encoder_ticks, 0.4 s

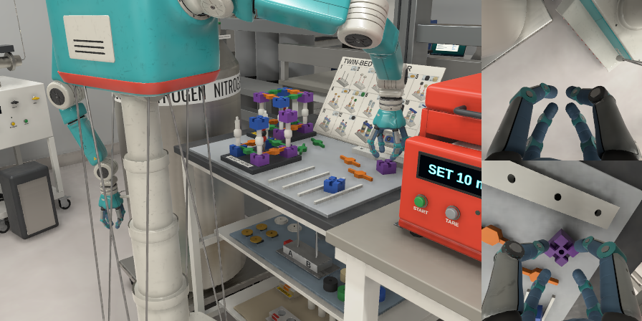R joints 45 68 -74 72 -93 57 -37, 440 -513 928, 1 -1 -100, -64 -77 0, 48, tips 0 -31 123, 30 0 123, 0 31 123, -30 0 123. L joints -2 29 -70 51 -160 24 -36, 82 341 592, 0 0 -100, 0 -100 0, 20, tips 0 17 123, 17 0 123, 0 -17 123, -17 0 123. Torso joints 649. Base. Camera -755 -1005 1361, 71 62 -34, 64 -76 -4
2560,2823,1205,2873,989,2699,1632,48,0,-31,123,30,0,123,0,31,123,-30,0,123,2030,2377,1246,2624,225,2321,1641,20,0,17,123,17,0,123,0,-17,123,-17,0,123,649,0,0,2048

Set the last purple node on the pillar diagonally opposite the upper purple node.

2546,2794,1202,2834,986,2680,1617,48,0,-31,123,30,0,123,0,31,123,-30,0,123,2030,2377,1246,2624,225,2321,1640,20,0,17,123,17,0,123,0,-16,123,-17,0,123,649,0,0,2048
